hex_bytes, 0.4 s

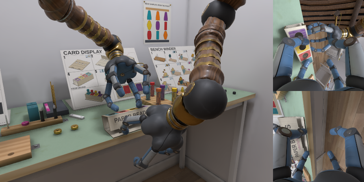R 19 301 509, -41 68 61, -34 51 -79, 111, tips 0 -65 179, 65 0 179, 0 65 179, -66 -1 179. L -25 177 575, 28 64 -71, 85 -51 -12, 101, tips 0 60 179, 58 2 179, 0 -61 179, -60 0 179. Base. Camera 283, -1 25 97, 100 2 0

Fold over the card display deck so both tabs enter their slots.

8028028038008008006F58008008008008008008008008008008008008167717B09556D2A6A7D38008008008227F0803800800800800800800800800800
